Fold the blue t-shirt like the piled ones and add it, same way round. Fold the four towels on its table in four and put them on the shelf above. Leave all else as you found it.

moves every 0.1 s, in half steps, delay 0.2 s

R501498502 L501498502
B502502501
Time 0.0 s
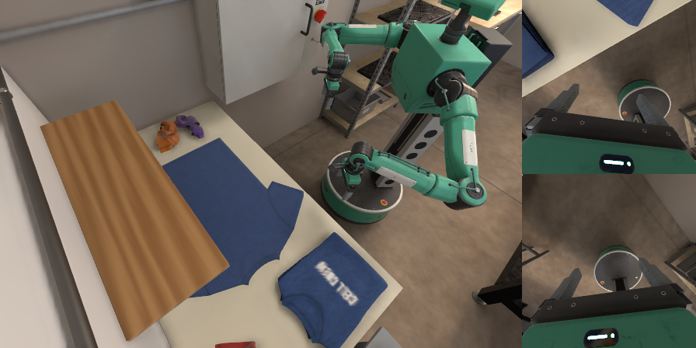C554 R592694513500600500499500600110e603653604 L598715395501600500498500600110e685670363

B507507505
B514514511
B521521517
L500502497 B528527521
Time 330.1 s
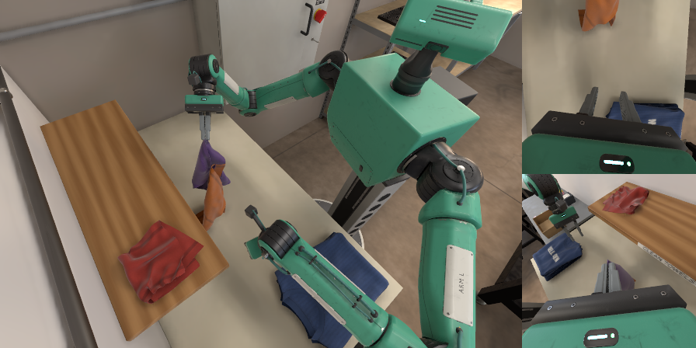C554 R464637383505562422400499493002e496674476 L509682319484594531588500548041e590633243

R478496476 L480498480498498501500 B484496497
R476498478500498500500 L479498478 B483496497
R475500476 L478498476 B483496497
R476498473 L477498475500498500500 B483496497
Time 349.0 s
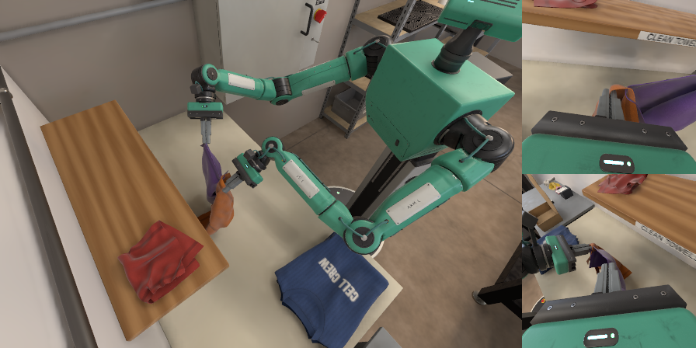C554 R462650392505562421400500493002e529659480 L478675361426550456449500586002e584665321

R498498514 L511500487
R496498515 L511502485
R503492498 L500500500500498500500
hold
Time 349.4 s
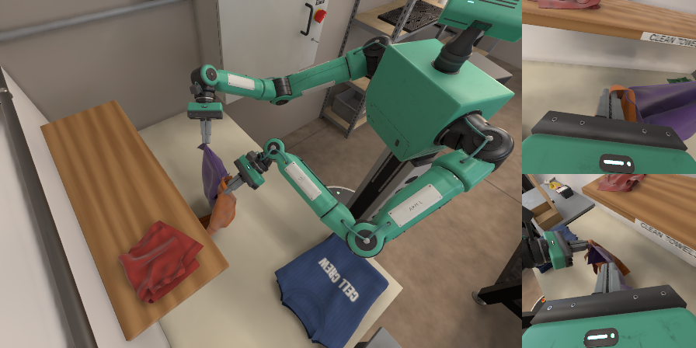C554 R461652394506561421400500493002e530660481 L479675359425550456450500586002e585665319

hold
L503500498500500500500
hold
hold
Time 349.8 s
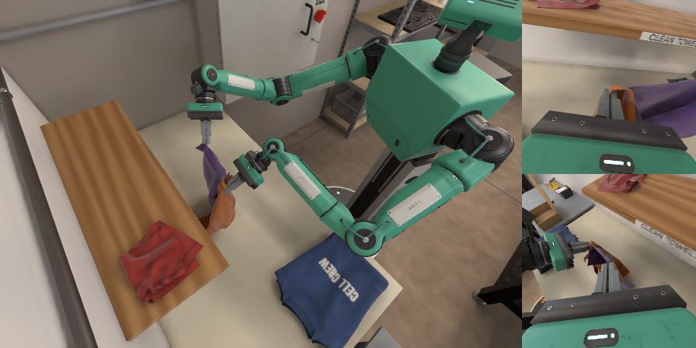C554 R462651393505561421400500493002e530660481 L478675360425550456449500586002e584665320

hold
hold
hold
hold
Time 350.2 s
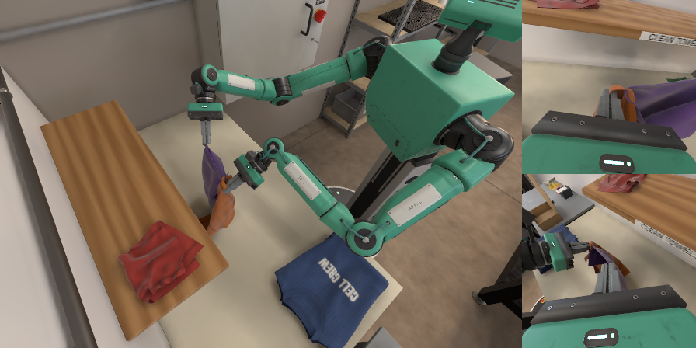C554 R462651393505561421400500493002e530660481 L478675360425550456450500586002e584665320

hold
hold
hold
hold
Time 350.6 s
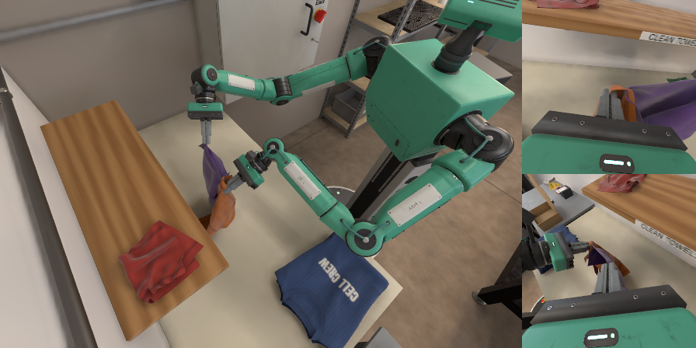C554 R462651393505561421400500493002e530660481 L478675360425550456450500586002e584665320

hold
hold
hold
hold
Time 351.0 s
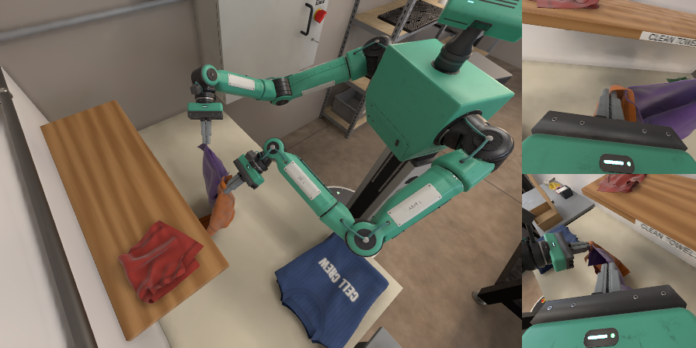C554 R462651393505561421400500493002e530660481 L478675360425550456450500586002e584665320

hold
hold
hold
hold
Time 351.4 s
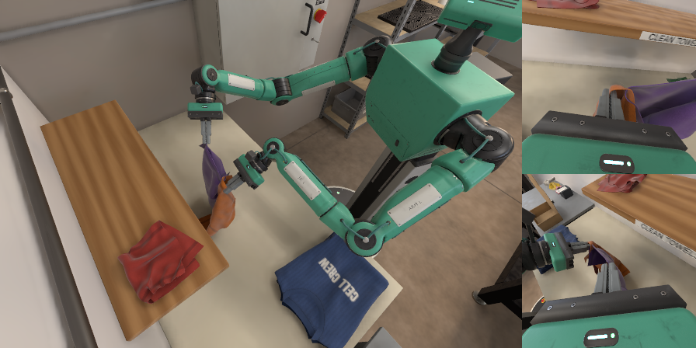C554 R462651393505561421400500493002e530660481 L478675360425550456450500586002e584665320

hold
hold
hold
hold
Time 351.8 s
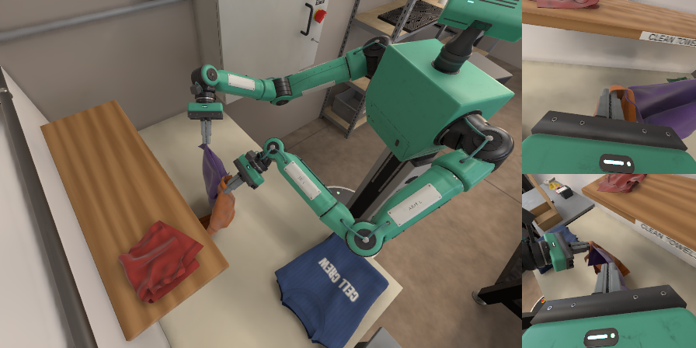C554 R462651393505561421400500493002e530660481 L478675360425550456450500586002e584665320

hold
hold
hold
hold
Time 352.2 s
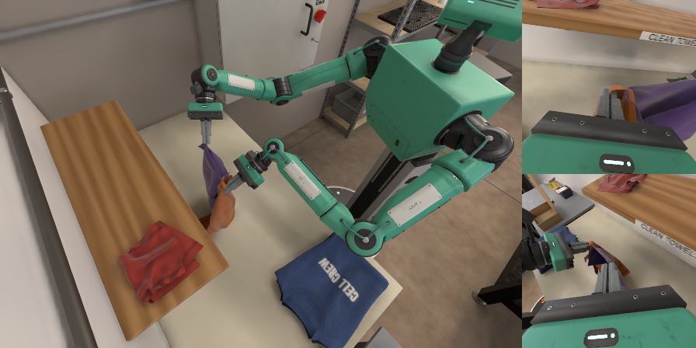C554 R462651393505561421400500493002e530660481 L478675360425550456450500586002e584665320

hold
hold
hold
hold
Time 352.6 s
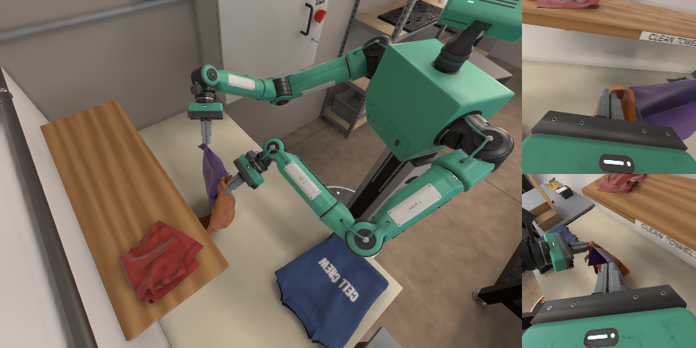C554 R462651393505561421400500493002e530660481 L478675360425550456450500586002e584665320

hold
hold
hold
hold
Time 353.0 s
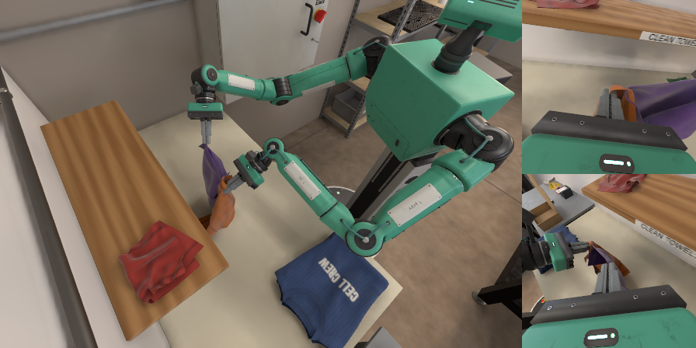C554 R462651393505561421400500493002e530660481 L478675360425550456450500586002e584665320

hold
hold
R501492504 L502500496
R499490506 L503502493
R497490507 L504504492
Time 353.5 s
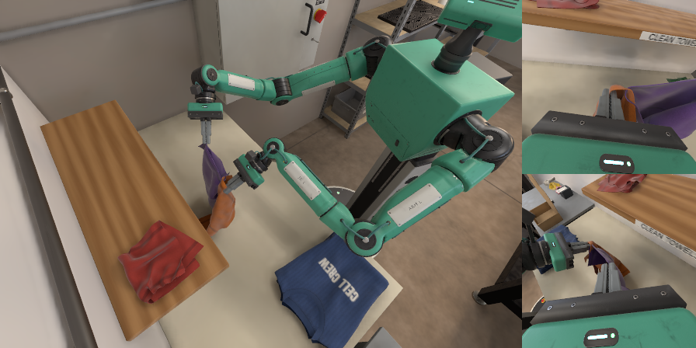C554 R462651393505561421400500493002e530660481 L478675360425550456450500586002e584665320

R499492508 L506504491
R499490508 L507504490
R497490510 L506506488
R495488511 L508506487
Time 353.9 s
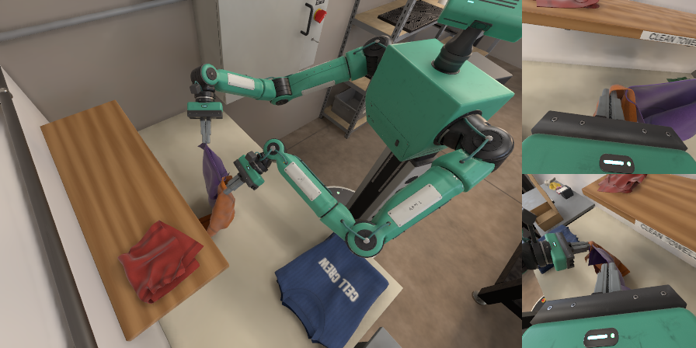C554 R462651393506561421400500493002e529659481 L479676360425550457450500587002e585665319

R497488512 L507506485
R495488514 L507506485
R495488516 L508508484
R495486516 L508510484
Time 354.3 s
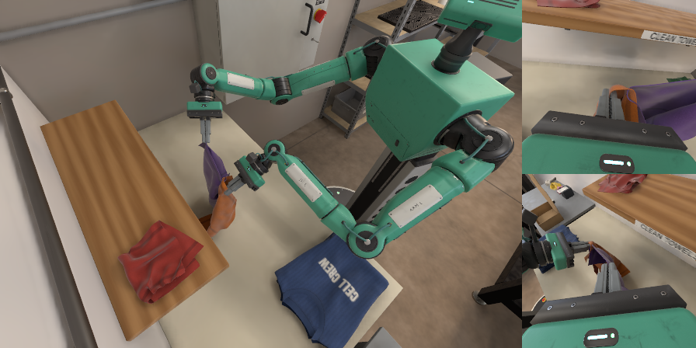C554 R461650393506561421400500493002e529659481 L479676359425550457450500587003e586665318

R495484516 L507510483
R503498500500500500500 L503498500500500500500
R502498499501502502500 L502496499500498500500
hold
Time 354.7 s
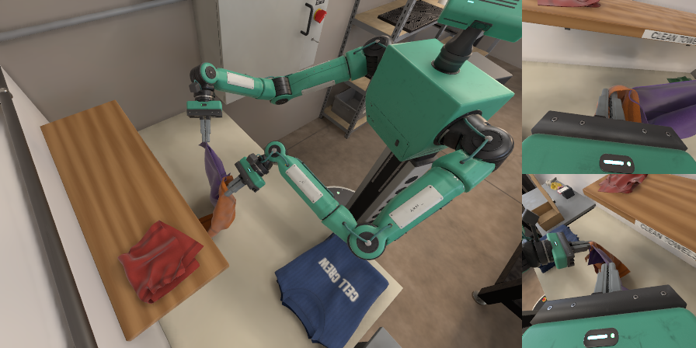C554 R462651393507561421400501492002e529659481 L479676359424549458451500587002e586666318

hold
hold
hold
hold
